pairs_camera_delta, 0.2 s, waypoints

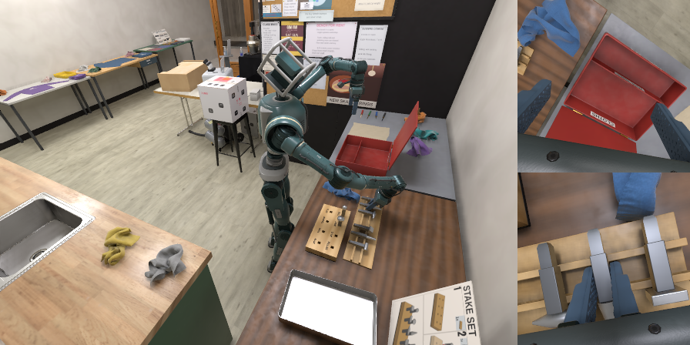R 582 179 1309, -31 62 72, 46 -56 69, 16. L 511 -354 1355, 7 79 61, 14 -61 78, 110. Base. Camera 1005, -7 -79 -61

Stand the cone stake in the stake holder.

R: position x=-1 y=-6 z=-5 rotation rx=-0.1 ry=+0.3 rz=-0.4 grip=-16
